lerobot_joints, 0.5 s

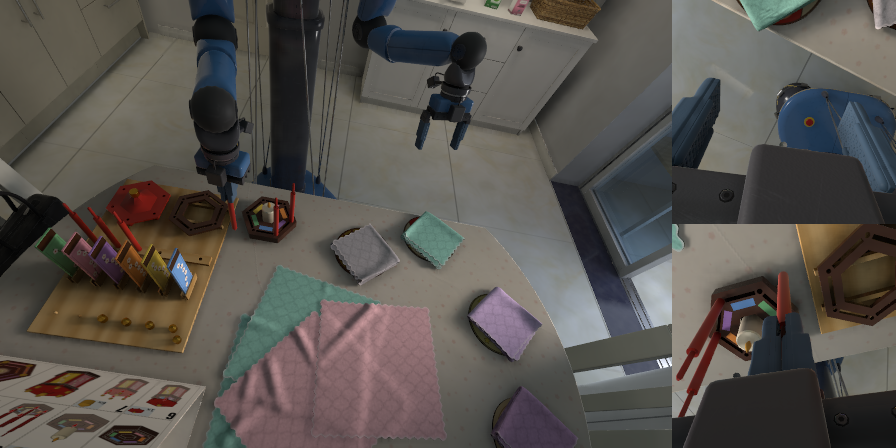R joints -3 7 96 0 -103 23, 478 -197 188, 0 -1 -100, -35 -94 1, 5. L joints 29 -14 126 7 -99 -27, 365 340 243, 26 0 -97, 0 -100 0, 94. Torso joints 816. Base. Camera 965 -120 768, -55 22 -81, 16 98 15
{"right_j1.pos": -3.0, "right_j2.pos": 7.1, "right_j3.pos": 96.1, "right_j4.pos": -0.4, "right_j5.pos": -103.3, "right_j6.pos": 23.5, "right_grip.pos": 5, "left_j1.pos": 28.6, "left_j2.pos": -13.5, "left_j3.pos": 126.4, "left_j4.pos": 7.1, "left_j5.pos": -99.5, "left_j6.pos": -26.8, "left_grip.pos": 100, "t1.pos": 816.4, "forward.pos": 0.0, "left.pos": 0.0, "turn_left.pos": 0.0}

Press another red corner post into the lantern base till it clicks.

{"right_j1.pos": -9.4, "right_j2.pos": 6.1, "right_j3.pos": 94.6, "right_j4.pos": -0.1, "right_j5.pos": -100.9, "right_j6.pos": 29.9, "right_grip.pos": 0, "left_j1.pos": 28.6, "left_j2.pos": -13.5, "left_j3.pos": 126.4, "left_j4.pos": 7.2, "left_j5.pos": -99.5, "left_j6.pos": -26.8, "left_grip.pos": 100, "t1.pos": 816.5, "forward.pos": 0.1, "left.pos": -0.1, "turn_left.pos": 0.0}
